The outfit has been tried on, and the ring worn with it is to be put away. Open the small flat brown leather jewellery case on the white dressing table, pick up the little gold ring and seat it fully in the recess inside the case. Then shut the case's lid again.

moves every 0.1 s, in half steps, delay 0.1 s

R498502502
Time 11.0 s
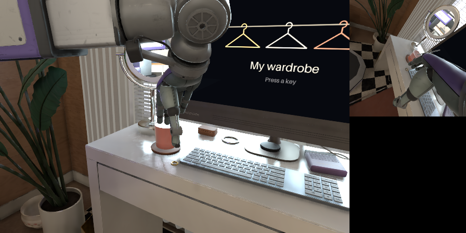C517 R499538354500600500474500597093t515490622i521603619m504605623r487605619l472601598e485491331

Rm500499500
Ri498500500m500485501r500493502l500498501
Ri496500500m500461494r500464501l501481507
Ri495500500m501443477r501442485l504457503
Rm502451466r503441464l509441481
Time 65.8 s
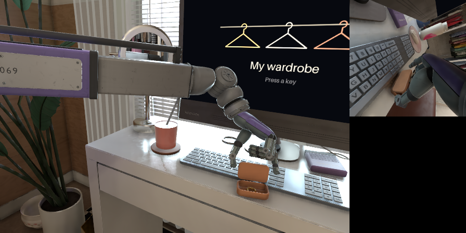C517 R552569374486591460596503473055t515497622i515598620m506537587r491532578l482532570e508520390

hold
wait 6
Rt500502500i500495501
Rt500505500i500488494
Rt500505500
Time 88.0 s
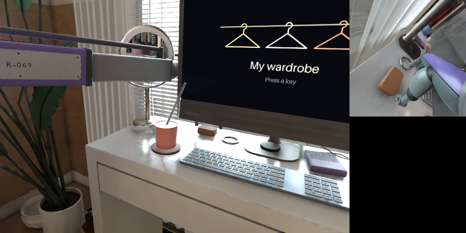C517 R535571454498599486588495454053t515498622i515597621m507536587r491531578l482532570e491521453

R503500485488480492500
R503502487486480493500
R504504491484478493500
R507504492482476492500
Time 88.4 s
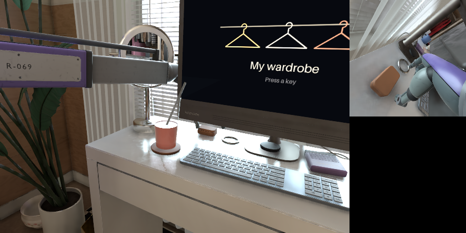C517 R536571451505597477593487467053t515498622i515597621m507536587r491531578l482532570e488524451

R509502496482476492500
R510502500482476492500
R511502504482476492500
R510500506479474490500
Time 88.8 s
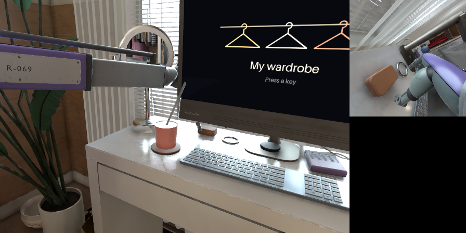C517 R539571450514593467597480484053t515498622i515597621m507536587r491531578l482532570e485527450

R510496510479472490500
R511492512480470492500
R511488514482470492500
R510486516482470492500
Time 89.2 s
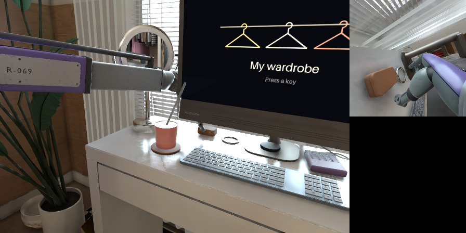C517 R542570451527587458596474507053t515498622i515597621m507536587r491531578l482532570e483530450

R508484519484468491500
R507484523484468493500
R504488526487466495500
R500490529489466494500
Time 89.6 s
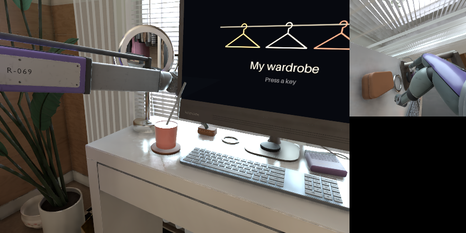C517 R544566456540580456591471529053t515498622i515597621m507536587r491531578l482532570e481530449

R497494531489466494500
R493496534491466496500
R487500536493464497500
R481502533493464497500
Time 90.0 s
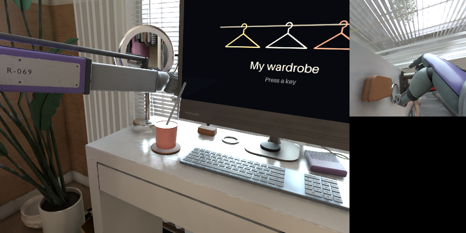C517 R544565462552576460581472552053t515498622i515597621m507536587r491531578l482532570e478530447

R472504533494464499500
R464504530495464503500
R453506527495464505500
R443506521496464509500
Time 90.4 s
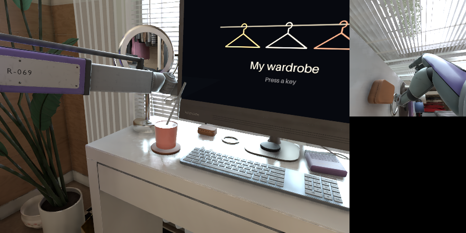C517 R539565469560574470566475571053t515498622i515597621m507536587r491531578l482532570e473530444

R433508513497466513500
R425508504498470517500
R414510492500474520500
R408508481502480526500
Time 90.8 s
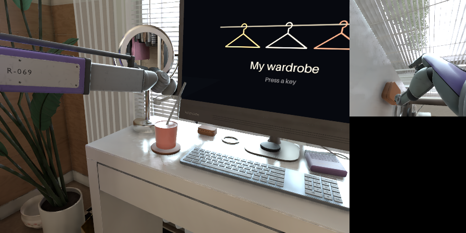C517 R526567472559579481551482584053t515498622i515597621m507536587r491531578l482532570e466527437

R403506470504486530500
R401500460505494532500
R403494451505500532500
R410488444505504532500
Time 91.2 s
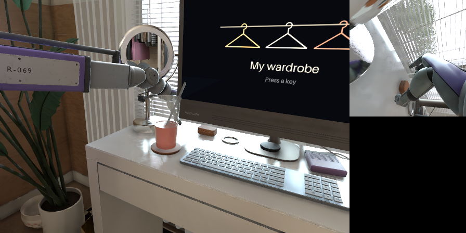C517 R507567466545588488547488588053t515498622i515597621m507536587r491531578l482532570e455522427

R419482438503506532500
R425474439501508531500
R440474450500510527500
R455480465498508519500
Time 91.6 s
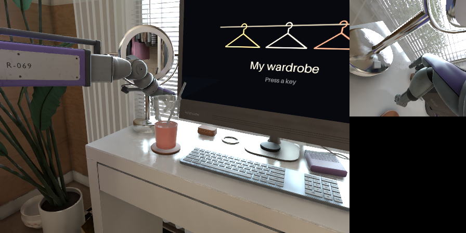C517 R491563455528595488551496586053t515498622i515597621m507536587r491531578l482532570e448514417

R475490479499506513500
hold
hold
R500500500
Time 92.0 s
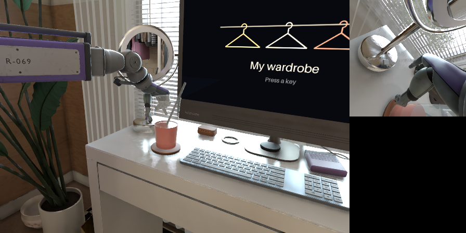C517 R487561451521597487554500584053t515498622i515597621m507536587r491531578l482532570e446512415

hold
hold
hold
hold
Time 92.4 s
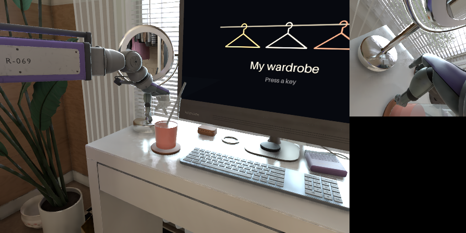C517 R487561451520597487554500584053t515498622i515597621m507536587r491531578l482532570e447512415

hold
hold
hold
hold
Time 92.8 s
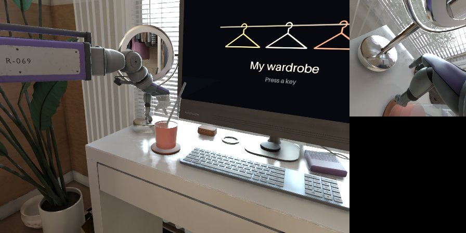C517 R487561451520597487554500584053t515498622i515597621m507536587r491531578l482532570e447512415

hold
hold
hold
hold
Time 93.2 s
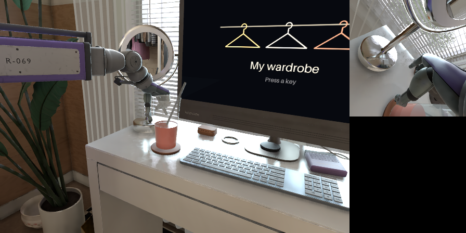C517 R487561451520597487554500584053t515498622i515597621m507536587r491531578l482532570e447512415

done
